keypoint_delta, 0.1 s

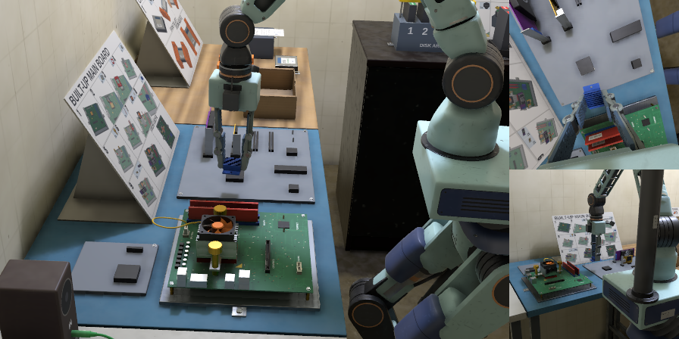R -25 639 1219, -1 100 0, 99 1 -14, 34. Base. Camera 727, 2 48 88, 100 -3 0

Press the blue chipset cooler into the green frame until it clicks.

R528494458535500494467500505
